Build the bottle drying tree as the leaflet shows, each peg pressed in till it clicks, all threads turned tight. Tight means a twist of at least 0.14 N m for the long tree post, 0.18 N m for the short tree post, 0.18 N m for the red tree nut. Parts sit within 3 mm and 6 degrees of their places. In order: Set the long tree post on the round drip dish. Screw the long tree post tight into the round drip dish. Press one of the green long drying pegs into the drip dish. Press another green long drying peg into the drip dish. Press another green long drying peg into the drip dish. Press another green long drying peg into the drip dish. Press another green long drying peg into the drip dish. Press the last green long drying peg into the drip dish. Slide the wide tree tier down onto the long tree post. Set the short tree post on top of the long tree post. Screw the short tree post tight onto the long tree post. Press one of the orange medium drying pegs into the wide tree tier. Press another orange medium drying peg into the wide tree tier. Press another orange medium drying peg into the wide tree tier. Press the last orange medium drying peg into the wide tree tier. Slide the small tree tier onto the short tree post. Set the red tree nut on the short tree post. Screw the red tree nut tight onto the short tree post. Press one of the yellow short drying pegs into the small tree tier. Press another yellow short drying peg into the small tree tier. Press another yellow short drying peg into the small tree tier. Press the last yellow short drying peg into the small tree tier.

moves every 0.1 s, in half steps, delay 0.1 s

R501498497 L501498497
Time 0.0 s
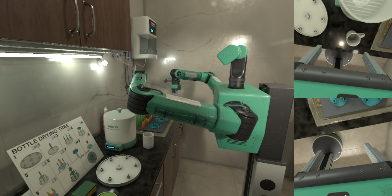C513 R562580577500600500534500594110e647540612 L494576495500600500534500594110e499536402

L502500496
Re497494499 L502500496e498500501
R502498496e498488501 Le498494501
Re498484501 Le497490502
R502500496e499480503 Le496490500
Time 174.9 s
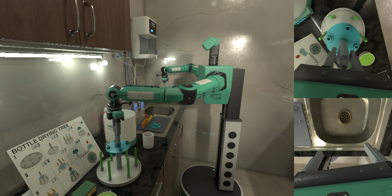C513 R554581712500600500517500599110e642524745 L462591445500600500567500426036e556542452

L503498501500396500500e494498506
L503498501500396500500
L503496501500396500500
L503498501500396500500
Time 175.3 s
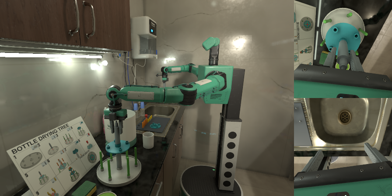C513 R554581712500600500517500599110e642524745 L462591445499600500600501495036e556543452

L503498501500396500500
L504498500500396500500e493498504
L504498500500394500500
L503498501500394500500
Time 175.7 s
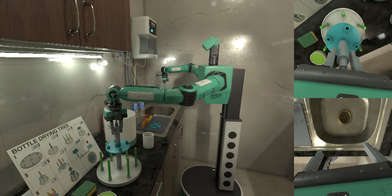C513 R554581712500600500517500599110e642524745 L462591445499600500575500566036e556543452

L503498501500396500500
L503498501500396500500
L503498501500396500500e494500506
L503498501500396500500
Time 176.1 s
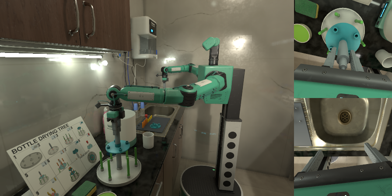C513 R554581712500600500517500599110e642524745 L462591445499600500506500600036e556544452

L503496501500396500500
L503498501500396500500
L503500498500394500500e494500506
L504498500500394500500
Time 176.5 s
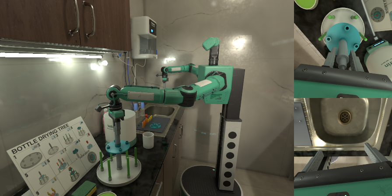C513 R554581712500600500517500599110e642524745 L462591445500600500434500575036e556544453

L503496501500396500500
L503498501500396500500
L503498501500396500500
L503498501500396500500e496498505
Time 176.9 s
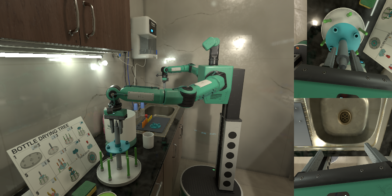C513 R554581712500600500517500599110e642524745 L462591445500600500400500506036e555545453

L503498501500396500500
L503496498500396500500
L503498501500412500500
L503498501500452500500
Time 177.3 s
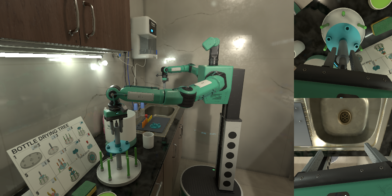C513 R554581712500600500517500599110e642524745 L462591445500600501424500435036e555546453

L503498501500484500500
hold
L503498501498502501464
hold
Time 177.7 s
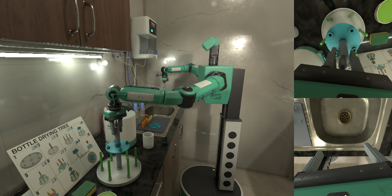C513 R554581712500600500517500599110e642524745 L462591445500600501434500425036e555546453

hold
hold
L503498501500516500500
L503500501500556500500
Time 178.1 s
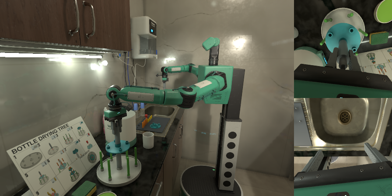C513 R554581712500600500517500599110e642524745 L462591445500600500432500427027e555546453

L503500501501590502500
L503500501501602502500e498494501
L503500501500604500500
L502500499502604499500
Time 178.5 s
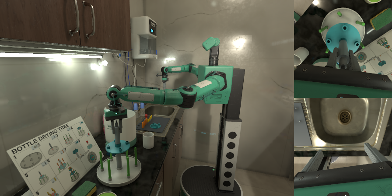C513 R554581712500600500517500599110e642524745 L462591445499600500401499483027e556545453

L502500499502604499500
L503500501501604502500
L503500501501606502500e496492500
L503500501500606500500
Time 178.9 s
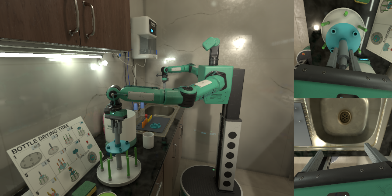C513 R554581712500600500517500599110e641524745 L462591445499600500418499557027e556544452

L503500501502604499500
L503500501502604499500
L503500501500604500500
L503500501502604499500
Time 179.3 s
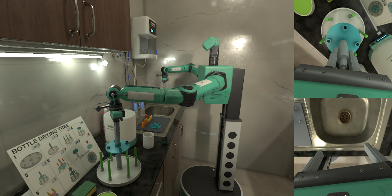C513 R554581712500600500517500599110e641524745 L462591445499600500482500598027e556544452

L503500501502606499500e492494507
L503500501500606500500
L503500501500604500500
L501500502502604499500
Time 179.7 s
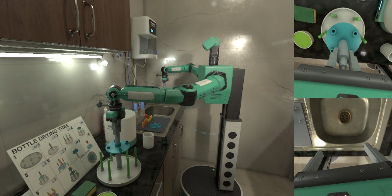C513 R554581712500600500517500599110e641524745 L462591445499600500557500582027e556543452

L501500502502606499500
L504500502500606500500e495494503
L503500501500604500500
L503500501502604499500
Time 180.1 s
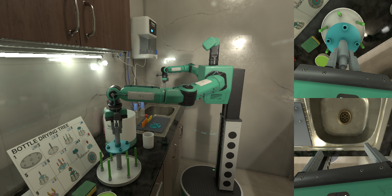C513 R554581712500600500517500599110e641524745 L462591445499600500598501518027e556542452

L503500501500604500500
L504500502500606500500
L503500501500606500500e496494505
L503500501500604500500
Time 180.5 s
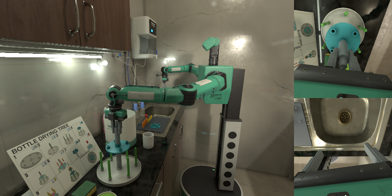C513 R554581712500600500517500599110e642524745 L462591445499600500582501443027e556542452

L503500501500588500500
L503500501500548500500
hold
L503500501500502500500
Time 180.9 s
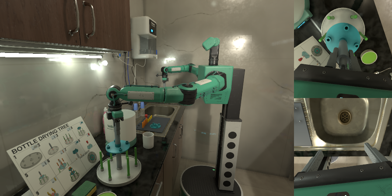C513 R554581712500600500517500599110e642524745 L462591445499600500544500410027e556542452

hold
hold
L503500501500500500510
L503500501500500500509
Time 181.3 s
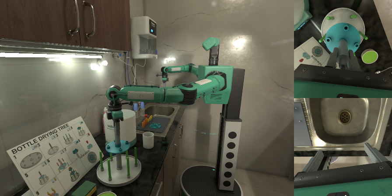C513 R554581712500600500517500599110e642524745 L462592445499600500544500410030e556542452

hold
hold
L504496500500482500500
L504496500500442500500
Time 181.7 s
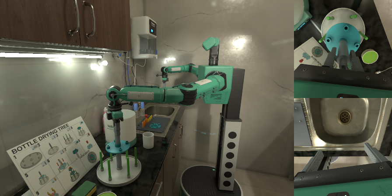C513 R554581712500600500517500599110e642524745 L462592445500600500545500411036e556542452

L503496501500410500500
L503498501500398500500e494500506
L503498501500396500500
L503498501500396500500
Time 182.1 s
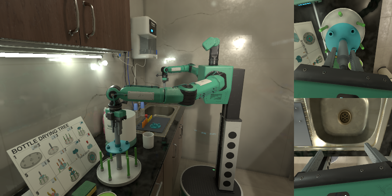C513 R554581712500600500517500599110e642524745 L462592445500600500590500457036e556542452

L503498501500396500500
L503498501500394500500e494500506
L503498501500394500500
L503498501500396500500
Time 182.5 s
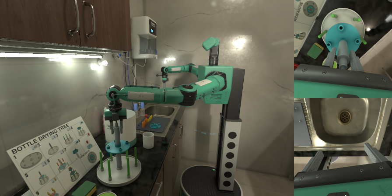C513 R554580712500600500517500599110e642524745 L462592445499600500594501533036e556543452

L504498500500396500500
L503498501500396500500e496498505
L503498501500396500500
L503496501500396500500
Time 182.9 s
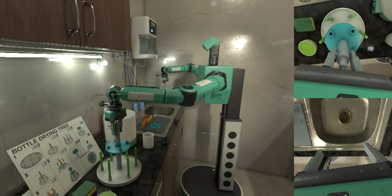C513 R554581712500600500517500599110e642525745 L462592445499600500544500590036e556543452

L503498501502394499500
L503498501502394499500
L503498501500396500500
L503498501500396500500e496500505
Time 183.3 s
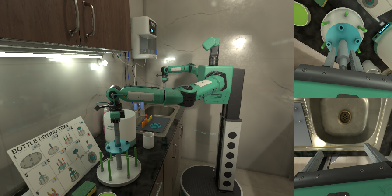C513 R554581712500600500517500599110e642524745 L462592445500600501467499594036e556545453

L504498500500396500500
L503496498500396500500
L503498501500396500500
L503498501500396500500e491498505
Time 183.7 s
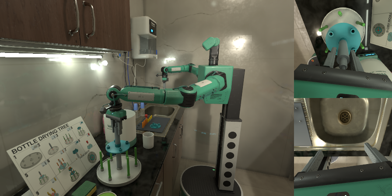C513 R554581712500600500517500599110e642524745 L462591445499600501410499544036e556545453

L503498501500396500500
L502496499500394500500
L503498501500394500500
L503498501500396500500
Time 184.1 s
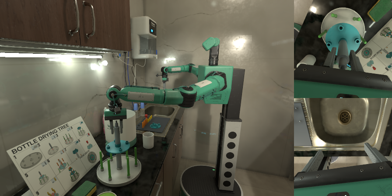C513 R554581712500600500517500599110e642524745 L462591445499600501406500467036e556546453

L504498500500412500500
L503498501500452500500e494498506
L503498501500486500500
hold
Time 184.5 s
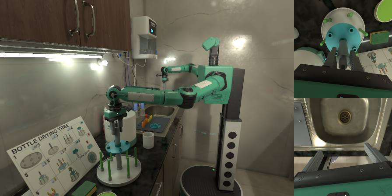C513 R554580712500600500517500599110e642524745 L462592445499600500433500426036e555546453

L504498500500500500464
hold
hold
hold
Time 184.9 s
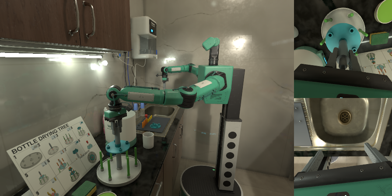C513 R554581712500600500517500599110e642524745 L462592445500600500433500425027e556546453

L503498501500518500500
L503500501500558500500
L503500501500590500500
L503500501500602500500
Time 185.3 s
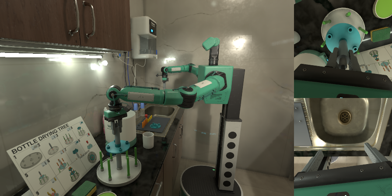C513 R554581712500600500517500599110e642524745 L462592445500600500415500447027e556546453

L503500501500604500500e493492504
L503500501500604500500
L503500501501604502500
L503500501501604502500
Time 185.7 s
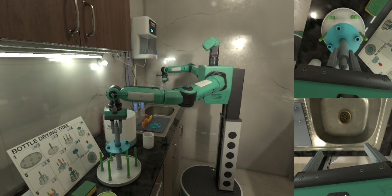C513 R554581712500600500517500599110e642524745 L462592445500600500402500522027e556545453

L503500501500606500500
L503500501500606500500e496496505
L503500501503604501500
L503500501503604501500
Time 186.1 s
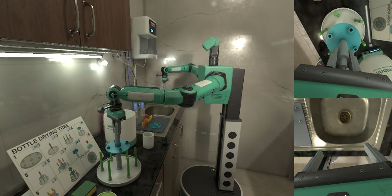C513 R554581712500600500517500599110e642524745 L462592445500600500446500584027e556544452

L503500501500606500500
L503500501500606500500e491494505
L503500501502604499500
L503500501502604499500
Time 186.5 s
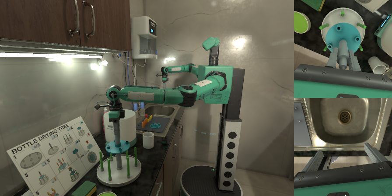C513 R554581712500600500517500599110e642524745 L462592445500600500522500598027e556543452

L503500501500604500500
L503500501502604499500
L503502501502604499500e492494507
L503502501500606500500
